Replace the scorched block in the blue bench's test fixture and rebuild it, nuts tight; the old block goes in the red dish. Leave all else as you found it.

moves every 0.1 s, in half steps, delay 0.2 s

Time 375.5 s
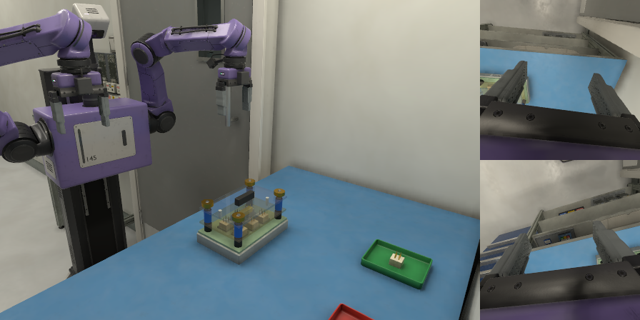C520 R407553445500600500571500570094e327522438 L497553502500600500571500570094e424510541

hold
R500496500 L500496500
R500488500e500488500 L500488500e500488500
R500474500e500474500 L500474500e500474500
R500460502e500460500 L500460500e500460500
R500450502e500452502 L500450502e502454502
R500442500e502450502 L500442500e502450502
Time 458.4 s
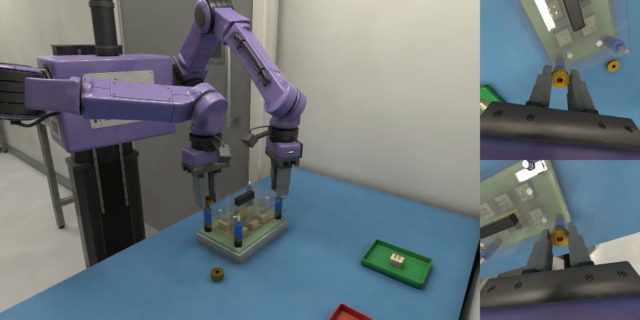C520 R484587417500600500422500437027e403523395 L526587433499600500473500596027e484486488

R481470485500586500500e476460494 L506466506500516498500
R472484474500608500500e470458492 L519472517500528500500
R464498470500614500500e466458492 L532484530500538500500
R464510468500616502500e466462494 L544502541500548500500
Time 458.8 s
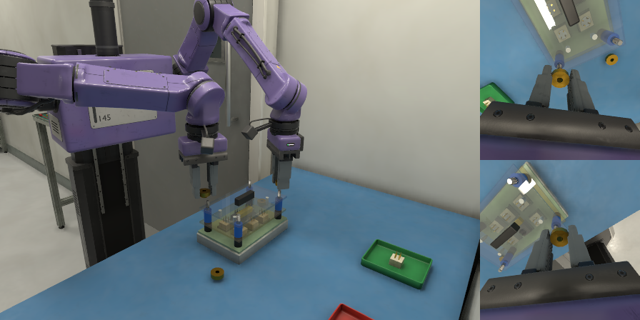C520 R482581415500600500405501470027e401517394 L527582433500600500479500598027e483484490

R466516472500616502500e472468496 L547518543500554500500
R470522474500616502500e478472499 L544536541500558500500
R473526476500616500500e484476501 L538548534500560500500
R479532481500616500500e490476505 L528558526500558500500
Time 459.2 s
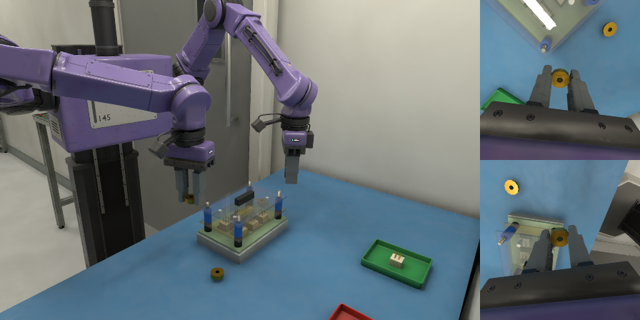C520 R475583410500600500409500542027e395510393 L535583440500600500511500599027e490483495

R481536485500616500500e497478508 L519564519500556500500
R485542487500616500500e505480510 L513568513500552498500
R487544489500616500500e511482513 L508568506500546498500
R491548491500616500500e515486515 L504562502500534500500
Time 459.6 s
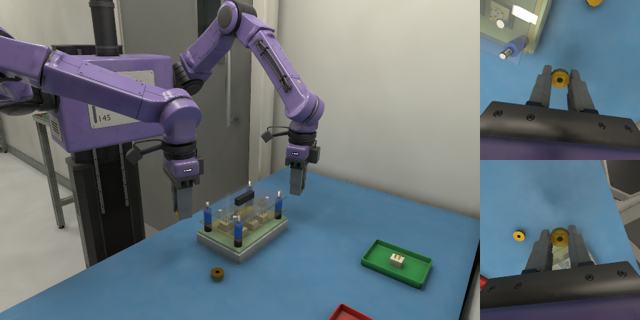C520 R471589406500600500463500593027e393506394 L540594445500600500546500589027e499488498

R492552494500614500500e523488519 L500554502500520500500
R494556496500606500500e527494520 L500544502
R496558498500590500500e529502516 L500534500
R498554500500556500500e525512510 L500526500
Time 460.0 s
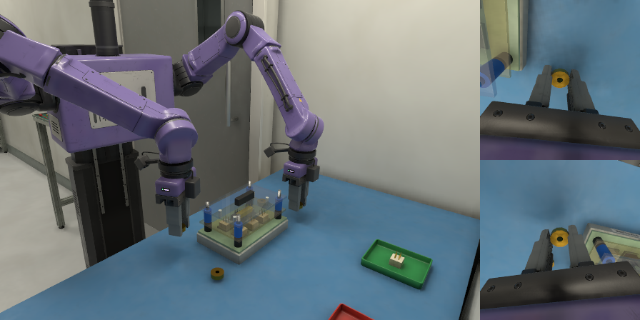C520 R469599405500600500535500594027e396503397 L541606446500600500563500578027e504494497

R500550500e520520503 L498520500
R500542500500506500500e514522499 L498518500500502500500
R500534500e510518499 L500516500
R500520500e506512498 L500510500
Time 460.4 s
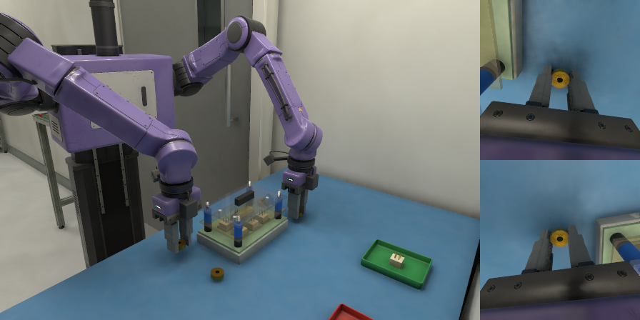C520 R469609404499600500564500577027e401505399 L541611446500600500563500577027e505498495

hold
hold
hold
R500502502500500500515 L500500500500500500515
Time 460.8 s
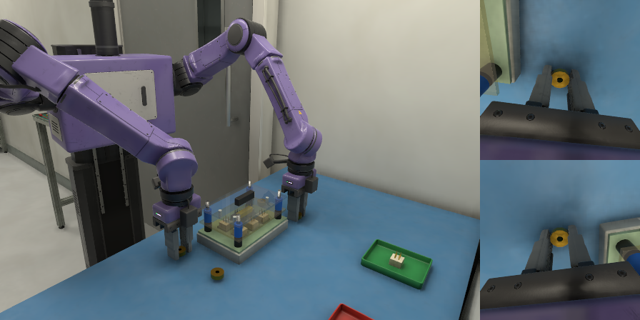C520 R469612404499600500564500577027e402507399 L541613446500600500564500577027e505499495

hold
hold
L500500500
R500498500 L500498500
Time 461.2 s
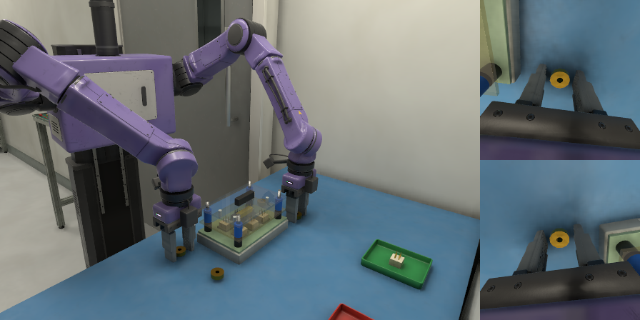C520 R469613404499600500564500577042e402507399 L541613446500600500564500577042e505499495

R500492500 L500486500
R500482500 L500470500
R500470500 L500446500500506500500
R500458500 L498428500500518500500
R498450500 L496408498500542500500
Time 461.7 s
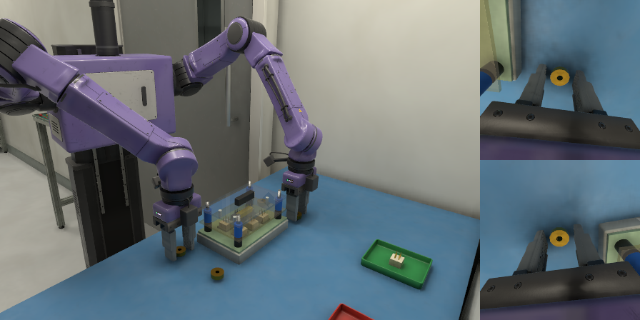C520 R469612404499600500564500577042e402507399 L541610446500600500564500577042e505498495

R500442498 L490400495500568500500
R502436496e478474501 L473402484500590500500
R505430490 L452416473502600500500
R507428482 L428444459502600500500
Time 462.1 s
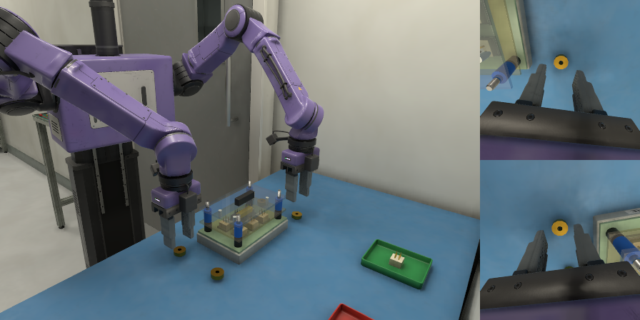C520 R469603404500600500564500577042e399501399 L540595445500600500580500560042e503489502

R512430473 L413468448502594500488e496496500
R518440463 L403488444500588500500e495504488
R525450455 L403498444500584502500
R525468453 L409500446500578502500
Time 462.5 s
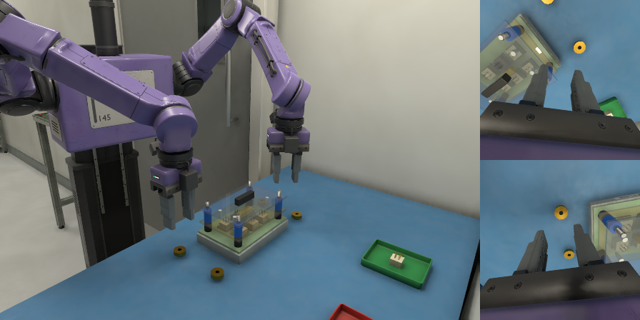C520 R470590401500600500564500577042e396497400 L528583439500600500600500500030e502485506

R521480457 L415500451500570500500
R516492467 L432500462500554500500
R511496477 L452500473500538500500
R507500488 L475500486500520502500
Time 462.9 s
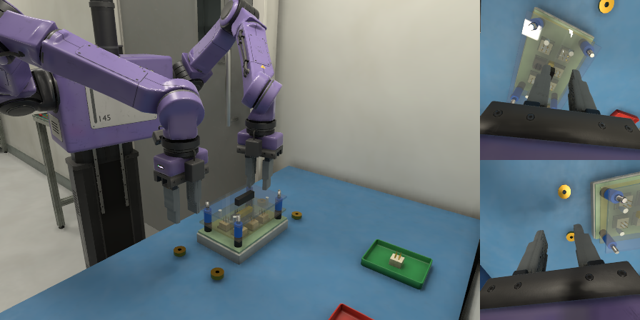C520 R475582393499600500564500577042e397498400 L511582429500600500587500451030e500487501

hold
hold
R500500500
hold
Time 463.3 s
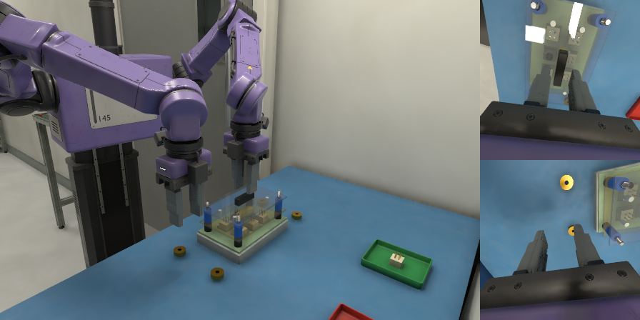C520 R476582390499600500564500577042e398499400 L505582425500600500577500436030e499488498

L500502500
L502514500
L502528502
L500536502
L498534500
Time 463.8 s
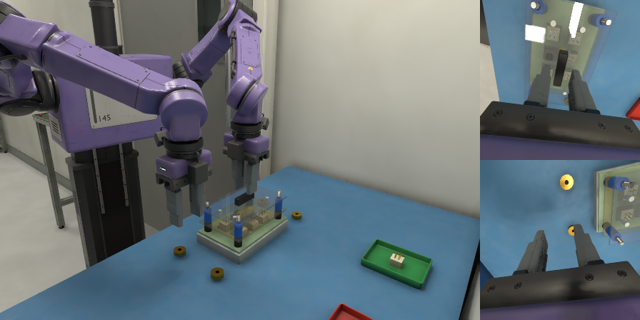C520 R476582390499600500564500577042e398499400 L505583425500600500577500437030e499488498

L500520500
L500508500
hold
L500500500498500500470
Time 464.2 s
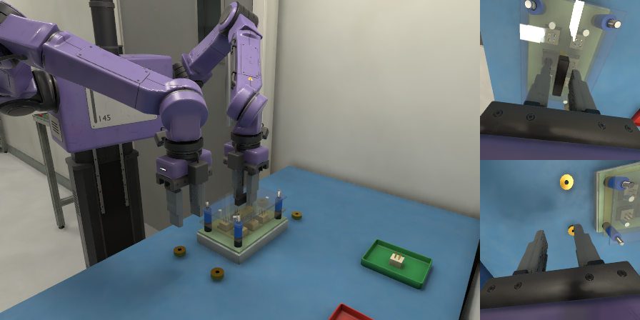C520 R476582390499600500564500577042e398499400 L505589425500600500577501437030e499490496

L500500500
hold
hold
hold
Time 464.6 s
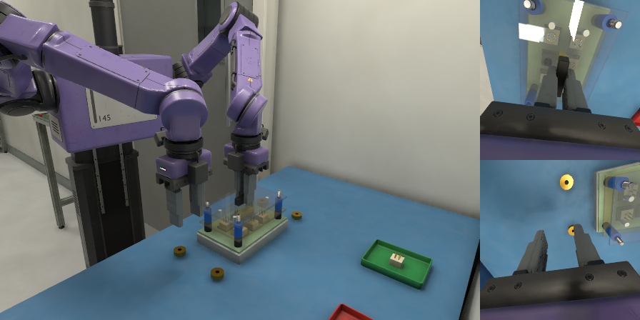C520 R476582390499600500564500577042e398499400 L505589425500600500577500436013e500490497

hold
L500484500
L500466500
L500442500
L502428500
L522430501
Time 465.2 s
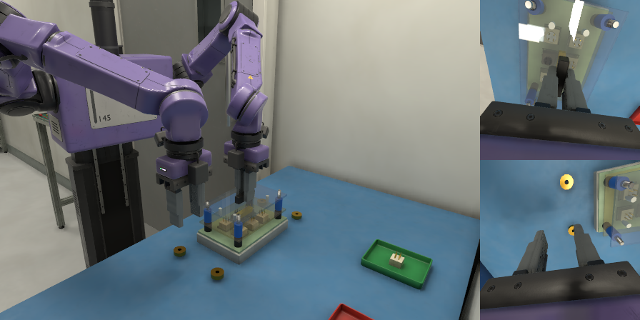C520 R476582390499600500564500577042e398499400 L505587425500600500577500437013e499489497

L548444503
L580468505
L604488507
L616498509e542538507
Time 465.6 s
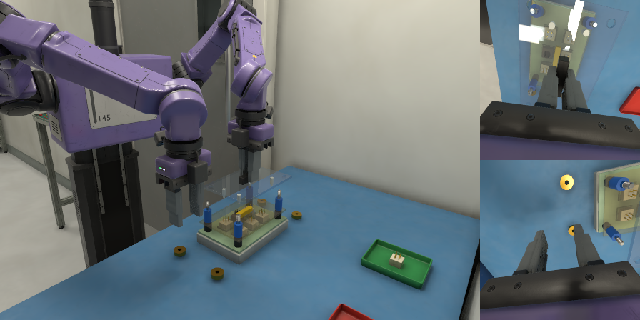C520 R476582390499600500564500577042e398499400 L509575425500600499577500436013e499486502

L620500510e540544503
L620500510500500498500e534546496
L618500507e529550490
L616500507
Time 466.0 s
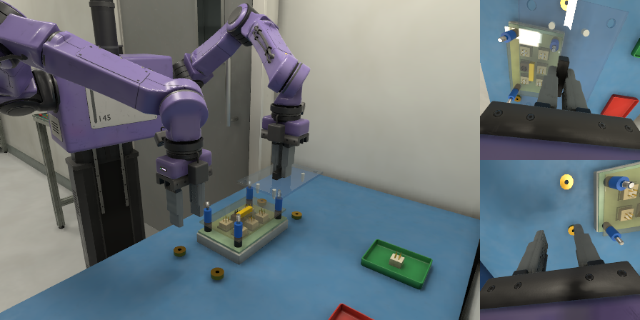C520 R476582390499600500564500577042e398499400 L529573427499600500577501436013e506492503

L612504507
L584526505
L550552503
L520576499
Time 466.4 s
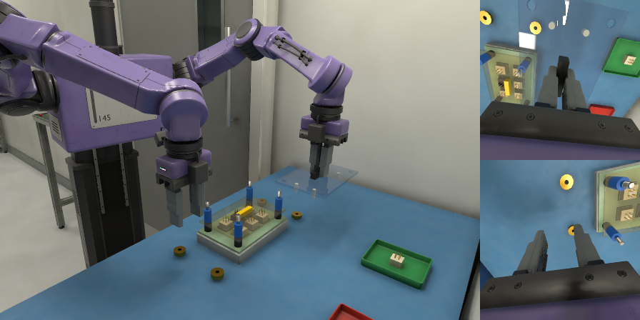C520 R476582390499600500564500577042e398499400 L551574428499600500577501436013e511502500

L506588498
L498594500
L498592500
L498576500
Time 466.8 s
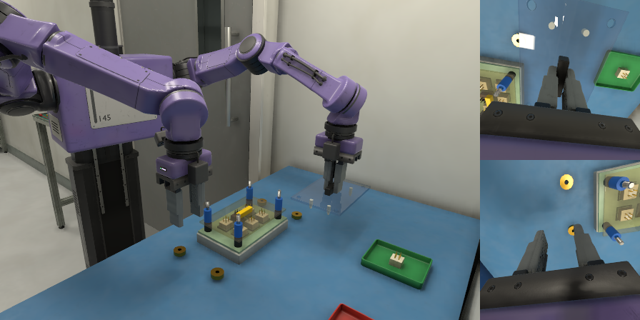C520 R476582390499600500564500577042e398499400 L558586429500600500577500436013e513511497

L498558500
L498540500
L498532500
L500518500
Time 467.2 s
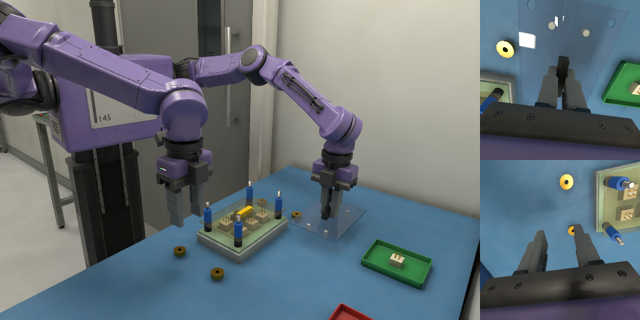C520 R477582390499600500564500577042e398499400 L557601429500600500577500436013e513518495

hold
hold
L500500500500500500517
hold
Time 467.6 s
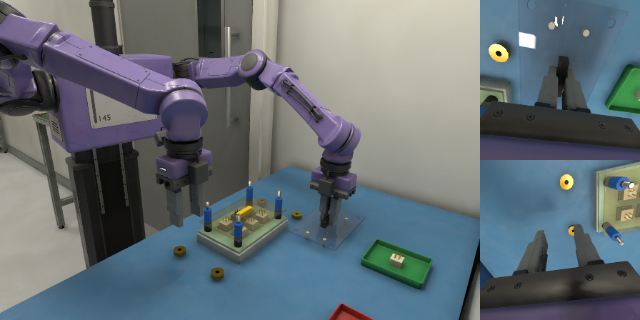C520 R476582390499600500564500577042e398499400 L557606429500600500577500436013e513521494

hold
hold
R502498500500500498491 L500498500
R508498504 L500486500
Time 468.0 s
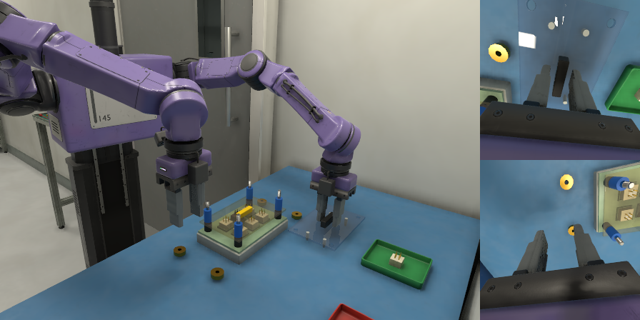C520 R476582390499600500564500577042e398499400 L557606429500600500577500436030e513521494

R515500509 L500468502500496500500
R527500516 L496442504500478500500
R541500521e535518514 L490422505500456500500
R554500527e547524521 L469410510500430500500
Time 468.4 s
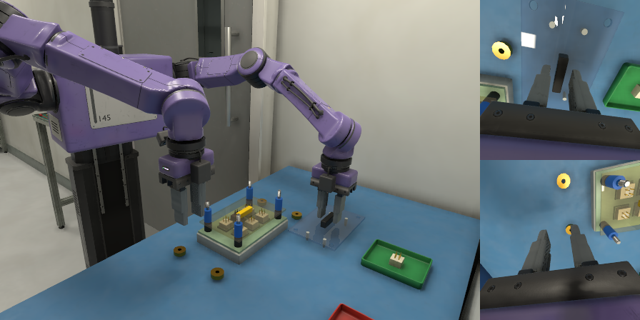C520 R478582391500600500564500577033e399499401 L557602429500600500578500438030e513519494

R562500532e556528530 L447414519500414500500e484402533
R568500534e560530536 L422436529500408500500
R568498534e560534538 L405462538502410502503
R562500532 L395484543502416502500
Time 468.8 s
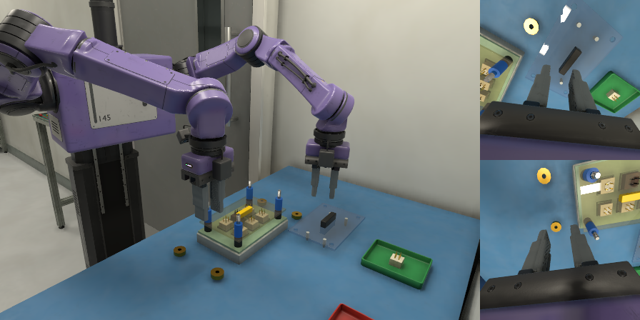C520 R488582396500600500564500577033e407503404 L551587431501600499598499478030e511505499

R553500525 L391494543502420502500
R537504516 L391498541500424502500
R521508509 L391500541500426502500
L397500540502430502500
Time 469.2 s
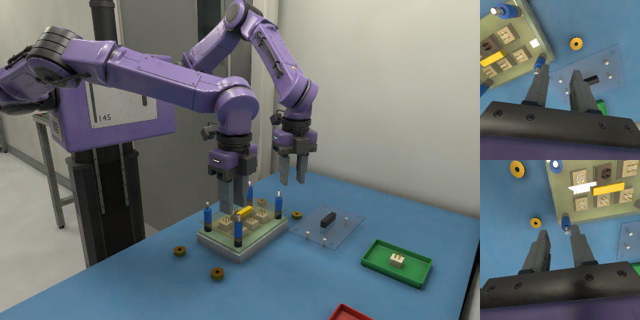C520 R500582402500600500564500577033e417509412 L532583438501600500595500531033e503487504

R504504502 L405502538502436502500
L426502529502448500500
R500500500 L449502521500464500500
L473500510500480502500
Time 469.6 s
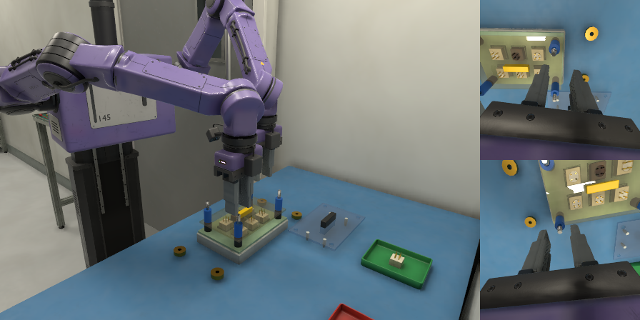C520 R501583403500600500564500577033e420512414 L514583445500600500573500569033e490476505

L490500505
hold
hold
hold
